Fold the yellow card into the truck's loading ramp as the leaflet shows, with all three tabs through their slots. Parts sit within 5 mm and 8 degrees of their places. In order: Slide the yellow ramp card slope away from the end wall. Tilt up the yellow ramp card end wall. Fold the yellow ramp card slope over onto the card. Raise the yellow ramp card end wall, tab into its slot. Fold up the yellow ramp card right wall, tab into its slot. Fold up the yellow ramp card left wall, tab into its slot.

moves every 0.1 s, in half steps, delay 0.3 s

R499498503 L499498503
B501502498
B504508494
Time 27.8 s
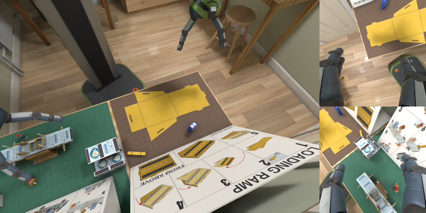C563 R425595271555582484476497403126t500425646i512574647m488574647e375538348 L536595360509593465400510499126t500575645i512426647m488426647e481537433

B508517489
B512525483
B515533478
B519540474
B522546469
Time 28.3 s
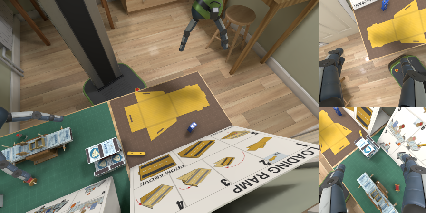C563 R425595272555582483474497403126t500425646i512574647m488574647e377538349 L539595358509593465401510502126t500575645i512426647m488426647e485537433

B525550465
B527554462
B529558460
B530560459
B530561458
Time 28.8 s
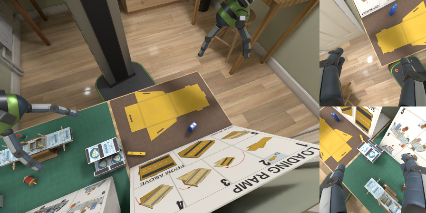C563 R433595277552582477463497407126t500425646i512574647m488574647e393538358 L556595349505593464401510513126t500575645i512426647m488426647e508537429

B530561458
B530560459
B529557460
B527554463
B524549466
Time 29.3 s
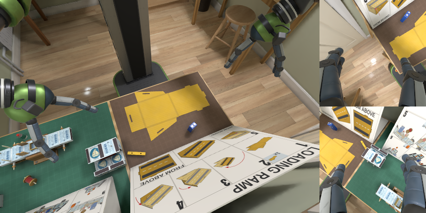C563 R444595281548582469449497414126t500425646i512574647m488574647e416538367 L577595332499593464405510529126t500575645i512426647m488426647e542537420

B521544470
B518538474
B515531479
B511523484
B507515490
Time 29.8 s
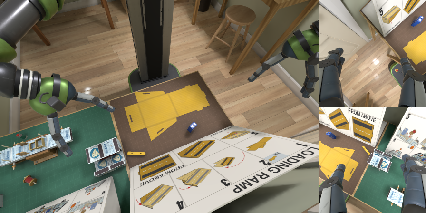C563 R453595283543582463438497422126t500425646i512574647m488574647e438538373 L592595316494593465409510541126t500575645i512426647m488426647e570537408

B503506495
hold
hold
hold
L502500501
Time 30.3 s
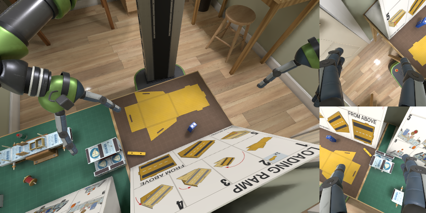C563 R456595283541582461435497424126t500425646i512574647m488574647e447538374 L596595311492593465411510545126t500575645i512426647m488426647e580538402

hold
hold
hold
hold
hold
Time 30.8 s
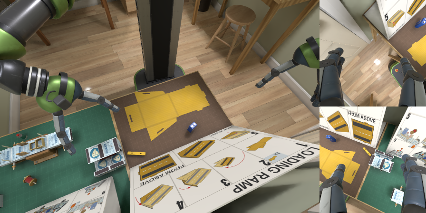C563 R456595283541582461435497424126t500425646i512574647m488574647e446538374 L595595311493593465411510545126t500575645i512426647m488426647e579537402

R513500509501522498500t500506500i500494500m500494500 L459500511496510499500t500495500i500505500m500505500
R530502516505546496500t500512500i500488500m500488500 L418502517490522501500
R544504525509568490500 L381508526488532499500t500495500i500505500m500505500
R549504528514578483500t500511499i500490499m500490499 L362510533488536497500t500496500i500504500m500504500
R552510530521588473500t500511500i500489500m500489500 L346516536493540493500t500496501i500503501m500503501
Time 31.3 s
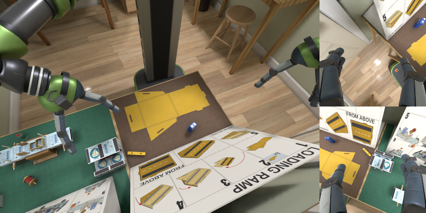C563 R457595284539582459430498429125t500428646i512570647m488570647e447538375 L592595311492593464413511548126t500573646i512429647m488429647e579538402

R555516530526592465500t500511500i500489500m500489500 L331524536495542489500t500487503i500510502m500510502
R556522528531596458500t500512500i500488500m500488500 L326532532503544485500t500497500i500502500m500502500
R555526525536596454500t500511500i500489500m500489500 L326538532511544481500t500491501i500507501m500507501
R549530524537592455500t500501500i500499500m500499500 L336542529518544476500t500502499i500499499m500499499
R544532520538586458500t500509500i500493500m500493500 L348548528523540477500t500505499i500497499m500497499
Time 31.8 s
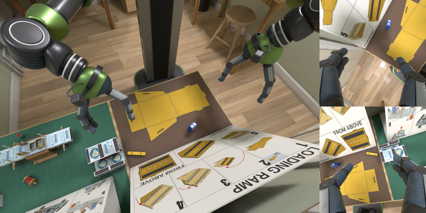C563 R467598289524584452403519485089t500446646i512553647m488553647e454544395 L560599318486591462430518569108t500563647i512437648m488437648e569542412

R535532516533578465500t500503500i500497500m500497500 L367552526525536478500
R529530515527570470500t500504500i500495500m500495500 L389552522522532481500
R518520512516546480500t500506500i500495500m500495500 L428536517516522487500t500502499
R510508507507524490500t500517498i500487499m500487499
Rt500504500i500497500m500497500
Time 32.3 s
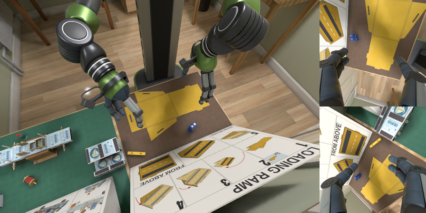C563 R477605293522590462426541553070t500457646i512543647m488543647e457545408 L526610325493598479458516589112t500565646i512436647m488436647e558540406

Rt500496500i500502500m500502500 L501498503
hold
hold
hold
hold
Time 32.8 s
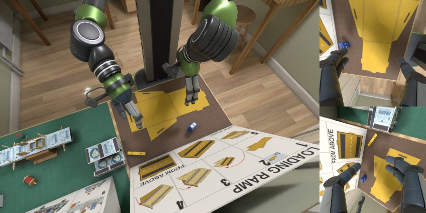C563 R479607294522590463438542566059t500462646i512538647m488538647e457545411 L520613326496599485465513593114t500567645i512435647m488435647e553537399

R499498504
R501498506
hold
hold
hold
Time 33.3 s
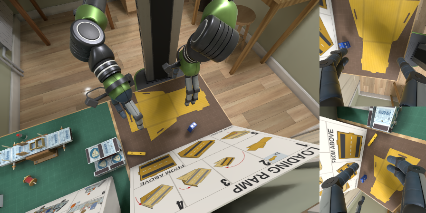C563 R479607294522590463437542566065t500458646i512541647m488541647e457545411 L520613326496599485465513593114t500567645i512435647m488435647e553537399

R502500501
R502508501e499510497 L501508503e499508497
R501524503e499526497 L501524503e499524497
R501542503e499542497 L501544503e499540497
R501556503e501550496 L502556501e499548494
R500560500e499552494 L502562501e499550494
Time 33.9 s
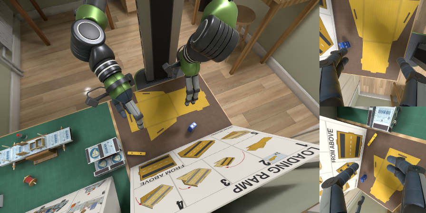C563 R479607294522590463437542566065t500458646i512541647m488541647e457545411 L520613326496599485465513593114t500567645i512435647m488435647e553537399

R500556500e501552496 L500556500e499550494
R499550502e499552497 L501550503e499550497
R501540503e500550500 L501538503e500552500
Re499538502 L501524503e502540501
hold
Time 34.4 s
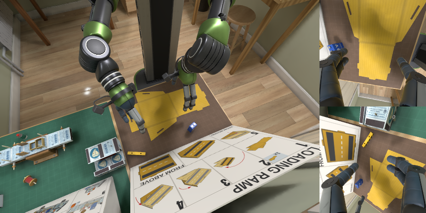C563 R479619294522590463437542566065t500458646i512541647m488541647e457555410 L520625326496599485465513593114t500567645i512435647m488435647e553547399

hold
hold
L499526502513500495500
R501500503 L500552500526500491500
L498554499526500491500
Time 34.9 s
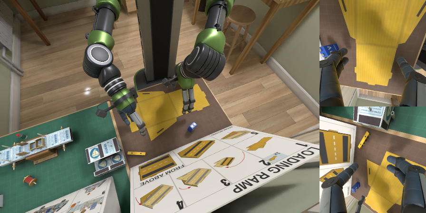C563 R479624294522590463437542566065t500458646i512541647m488541647e457562411 L520630326496599485465513593114t500567645i512435647m488435647e553555399

L499538502
L501520503
hold
Lt500493501i500505500m500505500
L503510507t500489501i500508500m500508500
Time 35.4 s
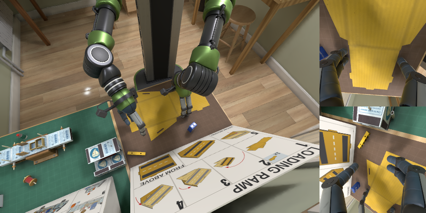C563 R479624294522590463437542566065t500458646i512541647m488541647e457562411 L519638326501600498465502594115t500567645i512435647m488435647e549547387

Lt500494502i500503501m500503501
L502510504t500489502i500507501m500507501
Lt500485503i500509502m500509502
Lt500487502i500508501m500508501
Lt500491502i500504501m500505501
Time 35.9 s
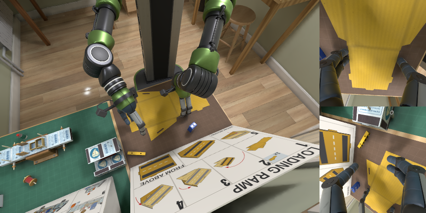C563 R479624294522590463437542566065t500458646i512541647m488541647e457562411 L519639326500600499465501594111t500566645i512438646m488438646e549546385

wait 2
L500510514498490499500
L498508528498478499500
L493508539498466499500
L490508547497460498500t500495501i500504501
L484510552497456498500t500497500i500504500m500505500
L482510555497452498500t500497500i500505500
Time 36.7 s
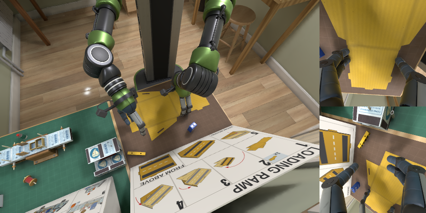C563 R479624294522590463437542566065t500458646i512541647m488541647e457562411 L519638327500600499461501592103t500560646i512440647m488440647e549548387

L476510556497446498500t500497500i500505500m500506500
L474510557497444498500t500496501i500506501m500506501
L469510556497442498500t500496501m500507501
L469510554497442498500t500496501i500505501
L466510550497444498500
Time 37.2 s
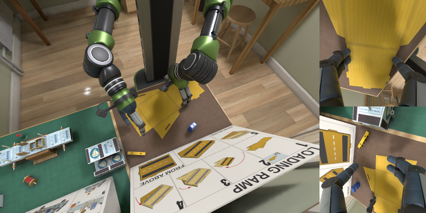C563 R479624294522590463437542566065t500458646i512541647m488541647e457562411 L516638336501600500433501574095t500554646i512442647m488441647e553555402

L465510544497446498500
L467510538498450496500
L469508532499456497500
L473508525498460499500
L478506522498466499500
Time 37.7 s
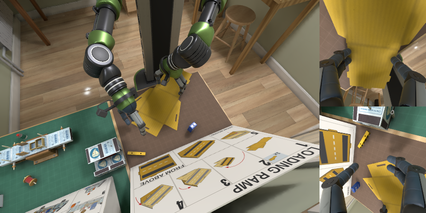C563 R479624294522590463437542566065t500458646i512541647m488541647e457562411 L509638346501600500409501541092t500552646i512443647m488442647e557560416

L484504516498476499500t500502501i500502501m500503501
R502500501 L491496506500488500500t500509500i500496500m500497500
R507510504 L487478487502492511500t500514499i500492499m500493500
R513520506497500501500 L480462462502490526500t500502499i500501499m500498500
R518532502 L466456429502486540500t500499499i500502499m500498499
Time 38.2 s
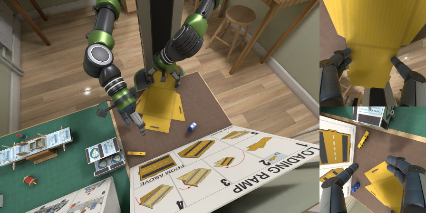C563 R479624294522590463437542566065t500458646i512541647m488541647e457562411 L504638351502600500401502514092t500551647i512443647m488442647e558561423

R519538496 L457464406501482549500t500497499m500498499
R517538490500500500500 L456482401501484549500t500497499i500504499
R510532485503500499500 L464500411500484543500t500500499i500501500m500501500
R503520488 L479506442498490528500t500495501i500504501m500506501
R501508496501500498500 L490504472498494513500t500498500i500502500m500504500
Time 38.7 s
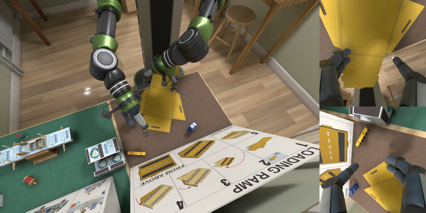C563 R481629294521590462437543565065t500458646i512541647m488541647e457562410 L497632341481598501402481505099t500557646i512443647m488439647e557560417

Lm500505500
L501498503m500504500
Lm500504500
Lm500504500
hold
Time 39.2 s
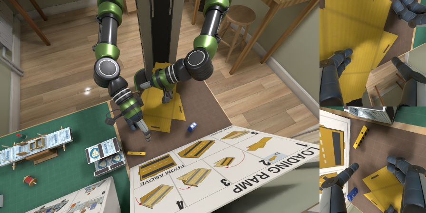C563 R482633292522590463438542566065t500458646i512541647m488541647e457562406 L492632328463593500407463498092t500553646i512447647m488442647e555557406

hold
R502500501 L502498504
hold
hold
R502498501
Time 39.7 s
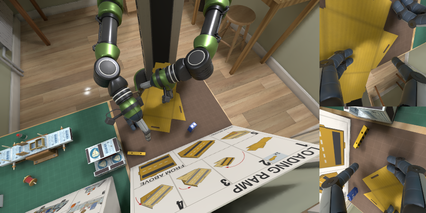C563 R482633292522590463438542566065t500458646i512541647m488541647e457562406 L492632328463593499407463498090t500554645i512447646m488447647e555557406

hold
hold
hold
R491498503500506500500 L498508499500506500500
R485498504500510500500 L497514498500512500500
R489506505500510500500 L497516498
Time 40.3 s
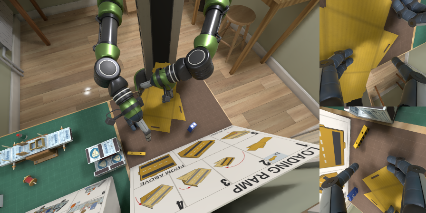C563 R483633292522590463438542566065t500458646i512541647m488541647e457562406 L492632328463593499407463498090t500554645i512447646m488447647e555557407

R502514501 L498514499
R513516499
R518510498
R521508497m500503501 Li500499501m500498501
R521508497500500500500m500504501 L499512502
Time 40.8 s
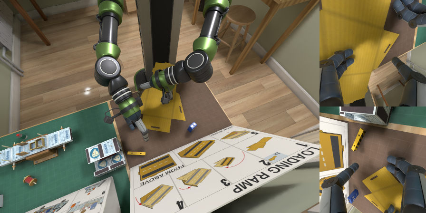C563 R481634292520590462441542569064t500458646i512541647m488539646e457562407 L492633328464593501407464502088t500554645i512448646m488448646e554556403

R520508499
R516508501m500502502 Li500499501m500498501
R515502503
R514494504498502496500m500500502
R512480511489502498500m500499502
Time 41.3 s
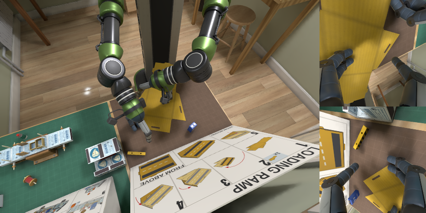C563 R484634291519591462440541569066t500458646i512541647m488542645e457562405 L492633328465594501406465502089t500554645i512447646m488447646e554556403

R512470518481502499500m500497501
R514460526473502501500m500495501 L501512503
R514458533470502502500m500494500
R510464538473502501500m500494500 Li500500501m500498500
R502468533474502502500m500497499
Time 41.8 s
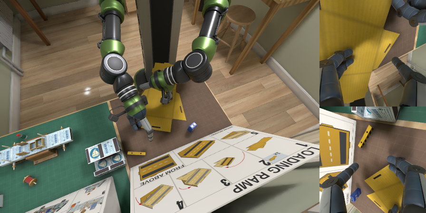C563 R485630291518588456439545565067t500458646i512541647m488545648e457562408 L492633328465594501406465501089t500554645i512447646m488448647e554556403

R484480523m500500499 Lm500497500
R468490515 Li500499501
R463498511502500497500 L498502503m500496500
R468502515508498496500 L502490508498502506500
R477504520512496496500 L512474532496500507500m500496500
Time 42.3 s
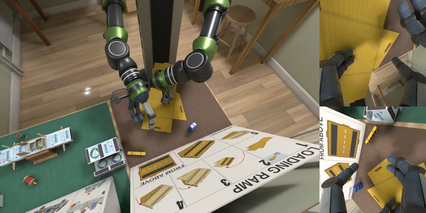C563 R485623298516579441439555557065t500458646i512541647m488540647e456561421 L492633328465594501406465502089t500554645i512447646m488448647e554556403

R482506527515496496500 L525458563490494508500m500499500
R490508532515496496500 L537452595486490507500i500501500m500502500
R497508534515498496500 L546456618482488505500i500501499
R500512532515498496500 L554468638481486504500
R505516528515496496500 L560482651479486505500
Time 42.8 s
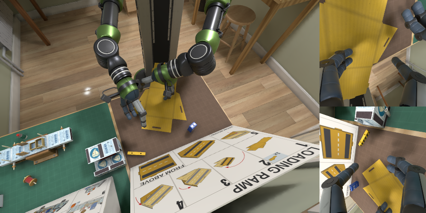C563 R479625301520582447439553559065t500458646i512541647m488541647e457561424 L494629333462592497407462502091t500554645i512446647m488445647e556559411

R508518524515496496500 L564502663477484506500
R509518523515496496500 L567520668475484505500
R509518523515496496500 L566546663476484503500
R510520524515496496500 L562568648476484503500
R511522519515496496500 L550592616479484503500
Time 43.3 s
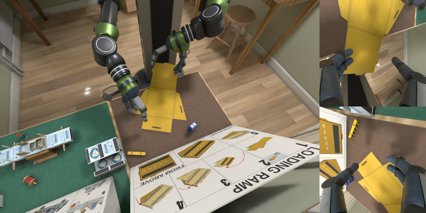C563 R480628308524587457440548563065t500458646i512541647m488541647e458561425 L507625364460589479409459498089t500554645i512447646m488447647e569561451

R509524516515496496500 L540608580480486501500
R506524509 L524614536483488500500
R502524504 L514606505484490499500
L506572492488492499500
hold
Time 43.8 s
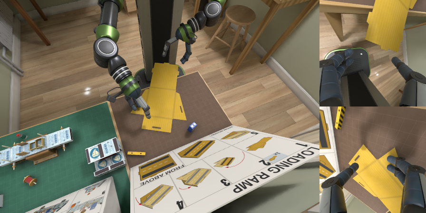C563 R482632313528590467439543567065t500458646i512541647m488541647e458561424 L518642389461583460411456495089t500554645i512447646m488447647e580551477

R502508501
R502508501500500500500m500502501
Ri500503501m500503501
hold
Rm500504501
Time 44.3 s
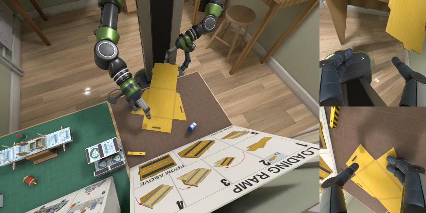C563 R482634313528591469439542567064t500458646i512539646m488539646e458561423 L519653389463580453411455494089t500554645i512447646m488447647e580554470

Ri500504501
Rm500505501
Ri500505501 L498500499
hold
Rm500506501
Ri500505501 L499500497
Ri500506500m500506500
hold
Rm500507500
